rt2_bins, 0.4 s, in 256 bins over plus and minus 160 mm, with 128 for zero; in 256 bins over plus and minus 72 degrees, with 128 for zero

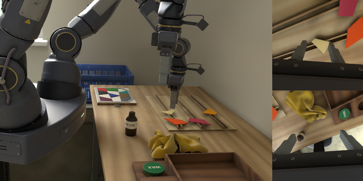R 445 -27 1046, 0 0 -100, 0 -100 0, 110. L 469 315 854, -1 0 -100, -9 -100 0, 54. Base. Camera 500 -893 1244, -15 95 -28, 98 17 7

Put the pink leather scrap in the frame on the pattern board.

0 128 128 128 128 128 128 0 199 86 125 128 128 126 129 128 128 128
